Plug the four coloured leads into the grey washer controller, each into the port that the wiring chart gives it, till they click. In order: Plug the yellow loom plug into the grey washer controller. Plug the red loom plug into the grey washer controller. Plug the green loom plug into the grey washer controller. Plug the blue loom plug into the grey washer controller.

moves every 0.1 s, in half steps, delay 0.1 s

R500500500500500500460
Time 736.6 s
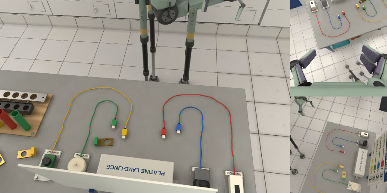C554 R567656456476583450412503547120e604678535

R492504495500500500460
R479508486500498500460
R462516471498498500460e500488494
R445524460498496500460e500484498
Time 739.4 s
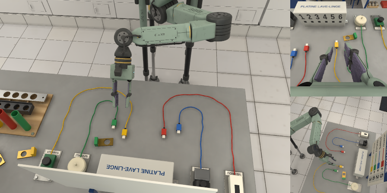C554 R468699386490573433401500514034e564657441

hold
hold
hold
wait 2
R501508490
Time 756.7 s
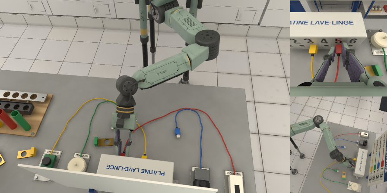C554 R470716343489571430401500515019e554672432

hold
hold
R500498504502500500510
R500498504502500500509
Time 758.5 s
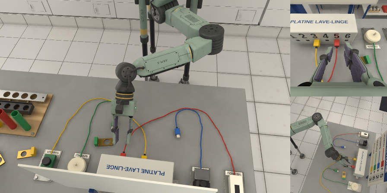C554 R469708354489571431401500516034e558667435

R469498593500506500500e505478510
R466504589502506500500
R470512578502504498500
R475522564
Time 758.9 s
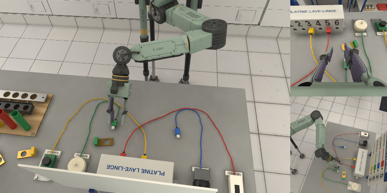C554 R462707376485571431402500520034e559662437

R481528547
R488534529
R493534515
R496526504
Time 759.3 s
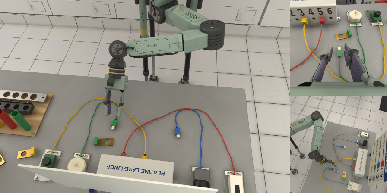C554 R459712384486571431402500521034e557663436

R498516502
R500508500
R500504500500502500500
hold
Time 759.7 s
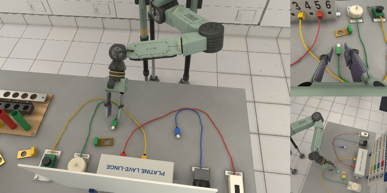C554 R459716385486571431402500521034e557665435

hold
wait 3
R500512496500498500500
R497524492
R497532492500498500500
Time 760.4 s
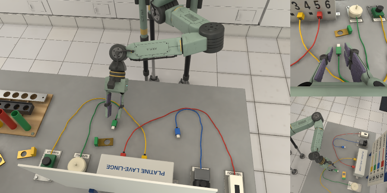C554 R458718384486571431402500521034e557667435

R498530496
R500522498
R500514500
R500506500
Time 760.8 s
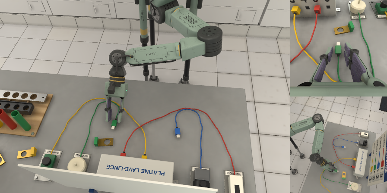C554 R458723383486571431402500520034e556669434

hold
hold
R502500500500500502466
hold
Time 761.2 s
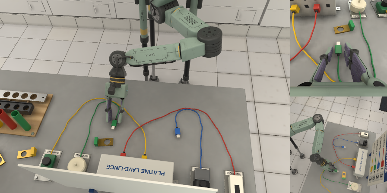C554 R458723384486571431402500520034e556669434

R500500500
hold
hold
hold
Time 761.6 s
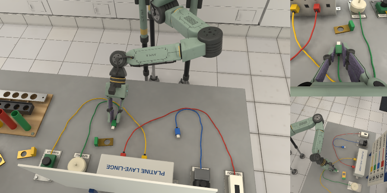C554 R458723383486571431402499520019e556670434

hold
hold
hold
hold
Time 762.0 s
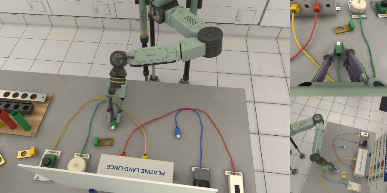C554 R458723383485571431402499520019e556670434

R500486498
R501472492
R504456476500498500500
R509454457500496500500
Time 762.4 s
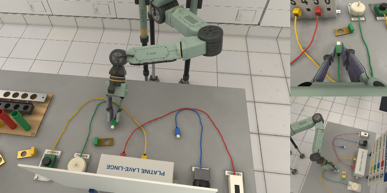C554 R458718381486571431402499520019e557667434

R511464433500496500500
R514480417500496500500
R514492413498496500500
R510504421498496500500e485506491
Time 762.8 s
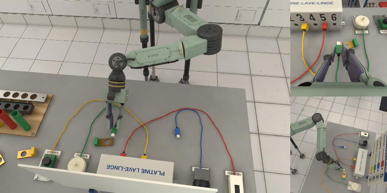C554 R461713368488572431401500517019e555666434

R505508431
R500510444498498500500
R497508454
R495506464
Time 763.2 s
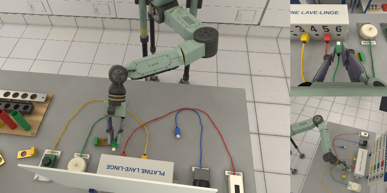C554 R461715354489571431401500515019e552668432

R498502476
R499502484
R497500492
hold
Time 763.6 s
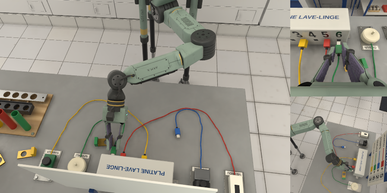C554 R461715349489571430401500515019e549670431

hold
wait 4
R500500496502502500500
R499500492
R497500490
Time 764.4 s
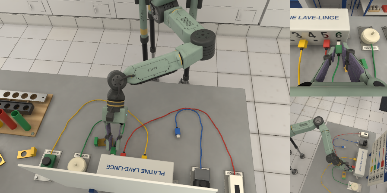C554 R461715349489571430401500515019e549670430

R497500492
R499500492
R499500492
hold
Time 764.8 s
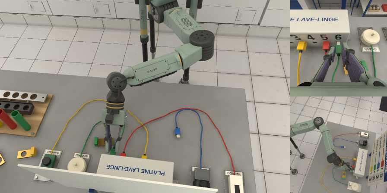C554 R460715347489572431401500516019e548670430

hold
R500498498
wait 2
R499500492
R497500488496498500500
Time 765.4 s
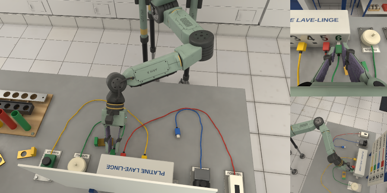C554 R460715347489572431401500516019e547670430

R497500484
R497502484
R499502484496500502500
R499502482
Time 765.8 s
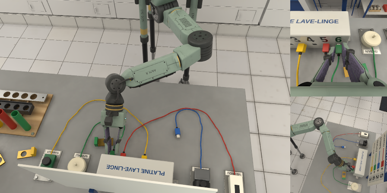C554 R460715345490571431401500515019e546671429

hold
R499500492
R500500498498500500500
R500498504500500500500
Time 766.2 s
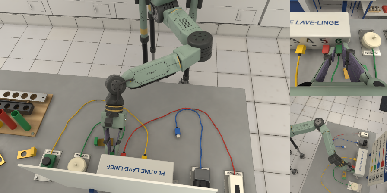C554 R460715344489571430401499515019e546671429

hold
R500498504
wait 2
R500500500
hold
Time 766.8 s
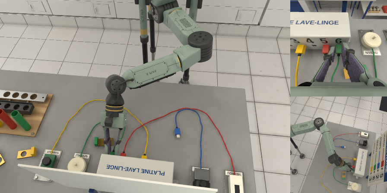C554 R460715344489571430401499515019e546671429

hold
hold
R500500502500500500510
R500500502500500500509
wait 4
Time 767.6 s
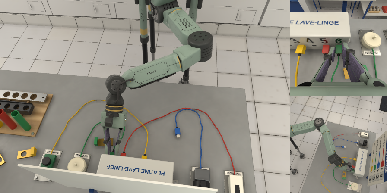C554 R460715344489571430401499515019e546671429

hold
hold
hold
hold
R503486508
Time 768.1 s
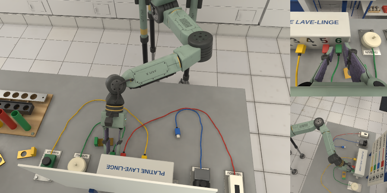C554 R460715344489571430401499515028e546671429

R507472518500500500506
R520464533
R539466543
R566474547502498500500
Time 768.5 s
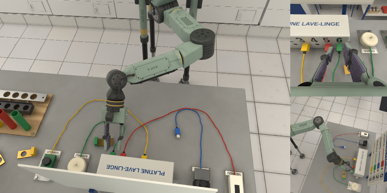C554 R462711348489571430401499515034e549668431

R586484548502496500500
R597492543502492500500
R599494539500488500500
R603496537500486500500
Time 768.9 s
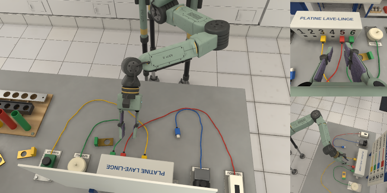C554 R480706359492571430401499511034e569665443

R603500535502486498500
R605502534502484498500
R601504533502486500500e559496564
R597508531502488500500e555500564
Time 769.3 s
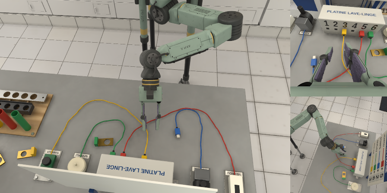C554 R502706366499571429400500501034e583664455

R586512526502492500500e549506561
R572522521
R559528518500496498500
R537532513500498498500
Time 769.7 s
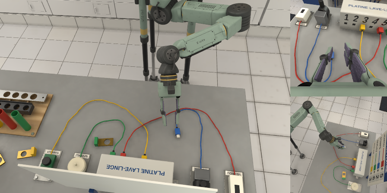C554 R517709371502571430400499496034e590666465

R521534507
R510528501
R504518502
R500508502
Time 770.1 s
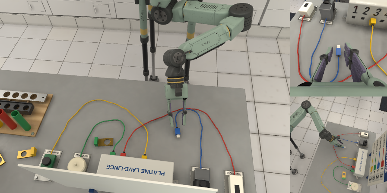C554 R523715372503571430400500495034e594670469

hold
hold
hold
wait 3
R500514498
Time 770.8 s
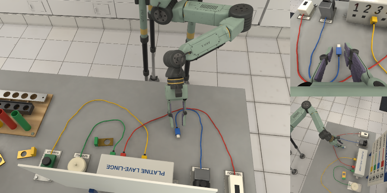C554 R523716373503571430400500495034e594670469

R500526496500498500500
R498532494
R498528496
R500522498
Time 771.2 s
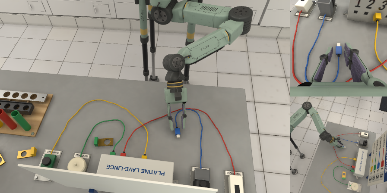C554 R522721372504571430400500494034e593672467

R502514500
hold
hold
hold
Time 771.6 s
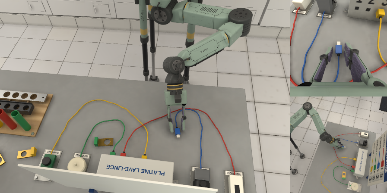C554 R523724372504571430400500494034e594674467

R500500500500500500466
hold
hold
hold
hold
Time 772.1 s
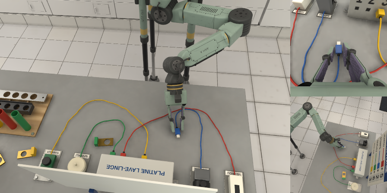C554 R523724372504571430400500494020e594674467

hold
hold
hold
hold
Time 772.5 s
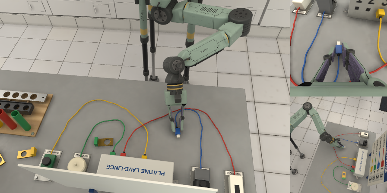C554 R523724372504571430400500494019e594674467

hold
R498484498
R496466494
R483448483500504500500
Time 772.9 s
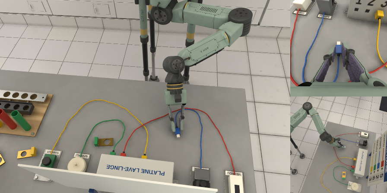C554 R522720371504571430400500494019e593673467

R468440470500510500500e478466478
R444448454500516500500e467470460
R430468441500520500500
R429492435500520500500
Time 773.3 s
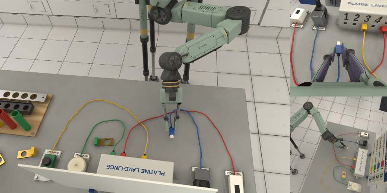C554 R514711364498572430400500503019e589668462

R437508436498520500500
R456518443498512500500
R470522446498506500500
R483522453
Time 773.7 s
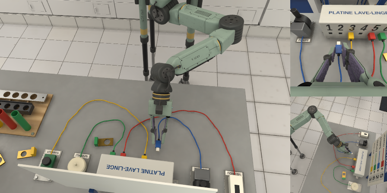C554 R501713350491572431401500514019e578671449

R493518462
R498508474
R497504482
hold
